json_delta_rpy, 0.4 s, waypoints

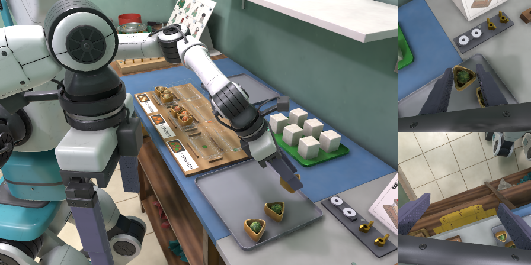R 342 -376 261, 0 0 -100, 0 100 0, 128. L 651 -72 95, 60 6 -79, 10 -100 0, 44. Base. Camera 485 -688 616, -8 83 -55, 100 8 -1

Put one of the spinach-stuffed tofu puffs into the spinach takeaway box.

{"right": {"position": {"x": 0.0, "y": 0.1, "z": 0.1}}, "left": {"position": {"x": -100.3, "y": 102.8, "z": 7.4}, "rotation": {"roll": 0.2, "pitch": 0.3, "yaw": 26.3}, "grip": 0.34}}
